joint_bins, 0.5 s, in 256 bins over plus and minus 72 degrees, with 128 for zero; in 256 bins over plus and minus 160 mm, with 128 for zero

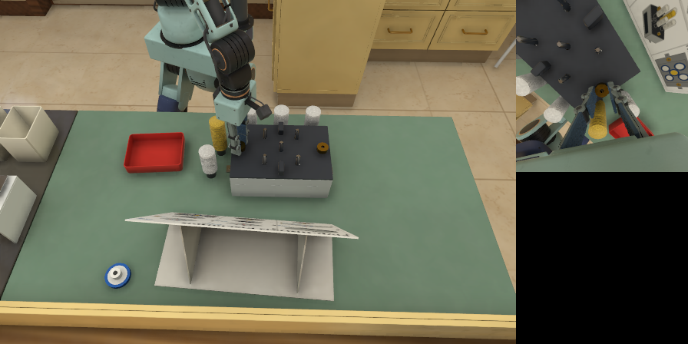R joints -20 25 32 117 -20 42 156, 319 311 123, 1 0 -100, 100 -3 1, 27. Torso joints 349. Camera 838 584 858, -51 -22 -83, -39 92 0

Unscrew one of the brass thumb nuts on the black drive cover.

144 134 148 127 114 133 62 27 128
